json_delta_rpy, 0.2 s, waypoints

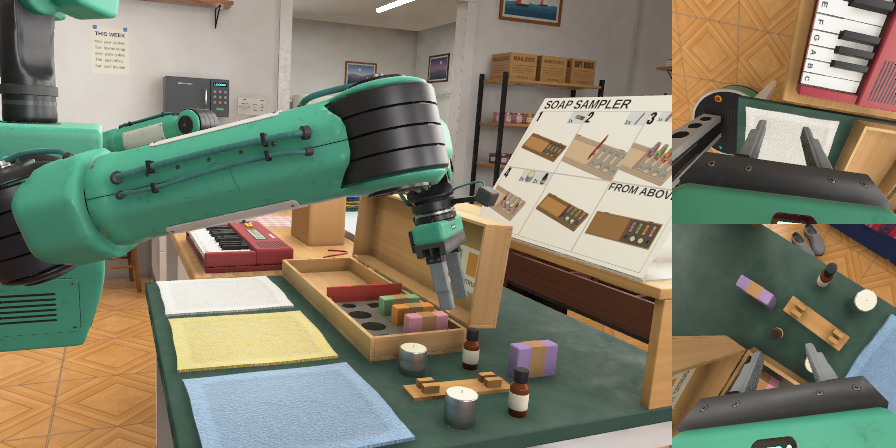R 653 -200 117, 20 -22 -95, -75 -67 -1, 62. L 346 393 145, 0 0 -100, 100 -1 0, 51. Base. Camera 153 -957 379, 36 92 -17, 93 -36 5

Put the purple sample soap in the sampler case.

{"right": {"position": {"x": 7.4, "y": -17.7, "z": -0.3}, "rotation": {"roll": -0.1, "pitch": 0.0, "yaw": 8.5}, "grip": 0.54}, "left": {"position": {"x": 0.1, "y": 0.1, "z": -0.1}}, "base": {"forward": -0.1, "left": 0.0, "turn_left": 0.0}}
